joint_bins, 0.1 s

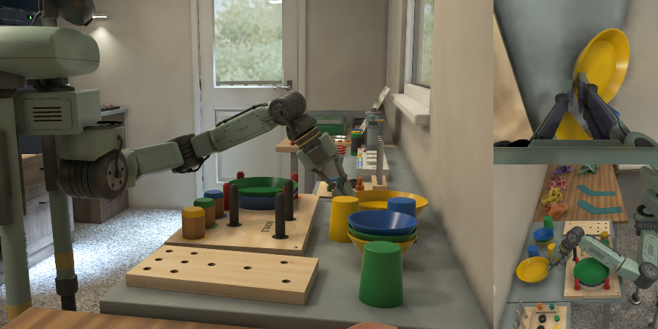R joints -68 86 68 112 -78 -81 62, 791 73 63, 55 -15 -82, 79 -21 57, 6. Torso joints 522. Base. Camera 501 -1107 351, 5 98 -18, 100 -5 -1

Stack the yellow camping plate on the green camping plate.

127 135 123 126 120 125 129 1 130 128 128 128
